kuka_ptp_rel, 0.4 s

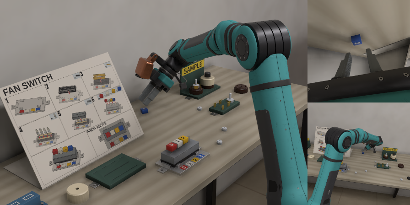R joints 38 20 92 47 76 -108, 765 -349 50, 41 58 -71, -82 58 0, 36. Camera -122 951 715, 50 -77 -39, -84 -54 -3

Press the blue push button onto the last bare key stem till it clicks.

PTP_REL {A1 -0.01, A2 0.24, A3 0.58, A4 0.09, A5 -0.36, A6 -0.74}
